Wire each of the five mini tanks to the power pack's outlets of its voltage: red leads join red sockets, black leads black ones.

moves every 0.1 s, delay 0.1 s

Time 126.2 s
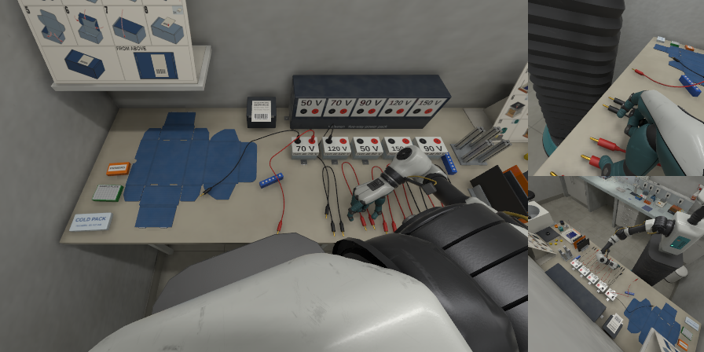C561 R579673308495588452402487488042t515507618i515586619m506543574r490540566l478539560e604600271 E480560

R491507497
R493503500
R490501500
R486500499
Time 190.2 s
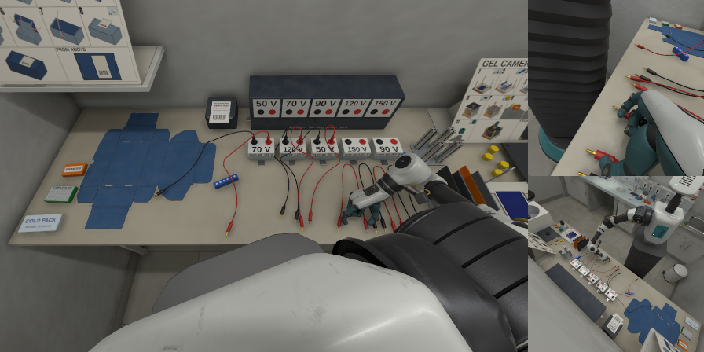C561 R578676305499588453400499500042t515508618i515586619m507543574r490540566l479539560e607597265 E480560

R493503500
R488500500
R483499500t499500500
R481499500
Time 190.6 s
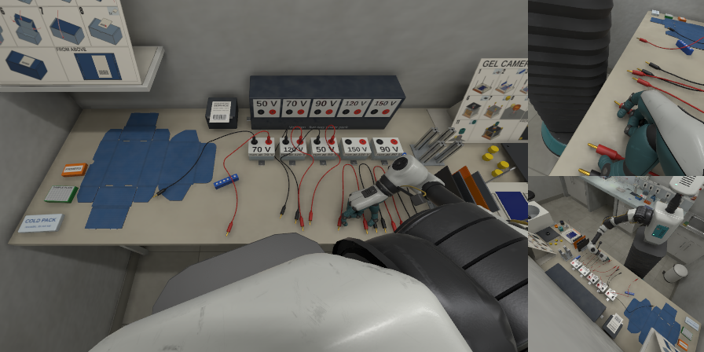C561 R576677305501588453400500500042t516507618i515586619m507543574r490540566l479539560e606598265 E480560

R483499500t498500500
R488499500
hold
hold
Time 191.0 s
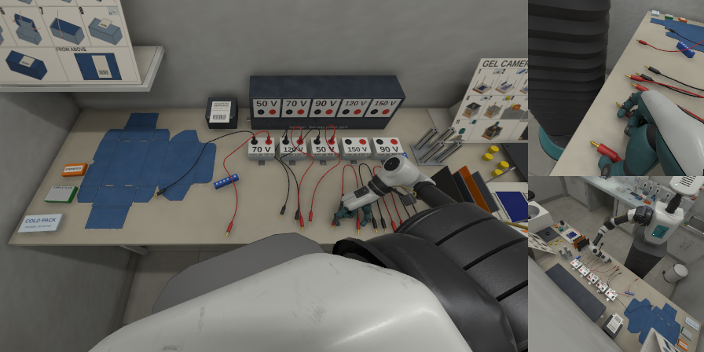C561 R571677305501588453400500500043t516507618i515586619m507543574r490540566l479539560e606600264 E480560

hold
R501499501500506501500t499503497i500496494
R503500502500511501500t499506493i500495493
R505501501500515500500t500505492i500495492
